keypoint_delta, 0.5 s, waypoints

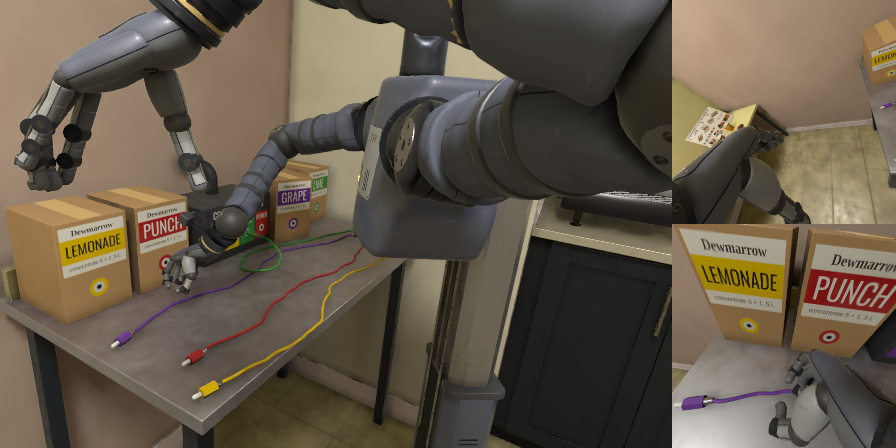R -351 473 867, -24 87 -44, -76 11 64, 16, tips 17 25 106, 17 68 108, 6 43 74, -10 40 67, -22 39 60. L -176 83 355, 0 100 0, 100 0 8, 96, tips 15 12 123, 21 -106 124, 4 -106 125, -13 -107 122, -28 -104 102. Base. Camera 523, 2 30 95, 100 -8 0

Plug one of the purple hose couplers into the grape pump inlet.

R450516379538508507515500483t500500500i500500500m500500500r500500500l500500500 L500500500500500500500500500t500500500 B500500500
